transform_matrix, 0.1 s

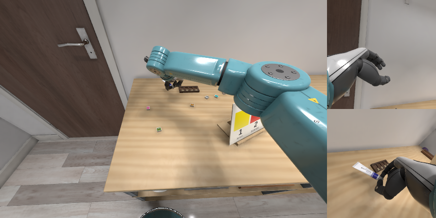R 676 -20 866, 21 12 -97, 55 -84 1, 1, tips 18 35 106, 18 57 108, 6 45 63. L 526 214 1295, 52 -73 -45, -82 -27 -51, 32, tips 15 -23 124, 24 -71 125, 7 -70 125. Base. Head 3 47. Camera 220 4 1201, 68 3 -73, 5 -100 0
right matrix: 0.811 0.548 0.206 0.676 0.534 -0.837 0.120 -0.020 0.239 0.013 -0.971 0.866; gripper: 0.001; thumb: 0.018 0.035 0.106; index: 0.018 0.057 0.108; middle: 0.006 0.045 0.063
left matrix: -0.249 -0.820 0.516 0.526 -0.625 -0.270 -0.732 0.214 0.739 -0.505 -0.445 1.295; gripper: 0.032; thumb: 0.015 -0.023 0.124; index: 0.024 -0.071 0.125; middle: 0.007 -0.070 0.125
base: 0.000 0.000 0.000
head: 0.051 0.820

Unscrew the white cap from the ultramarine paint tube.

right matrix: 0.767 0.604 0.218 0.667 0.587 -0.797 0.143 -0.023 0.261 0.018 -0.965 0.888; gripper: 0.000; thumb: 0.019 0.051 0.097; index: 0.022 0.042 0.098
left matrix: -0.412 -0.779 0.472 0.529 -0.576 -0.179 -0.797 0.197 0.706 -0.601 -0.375 1.313
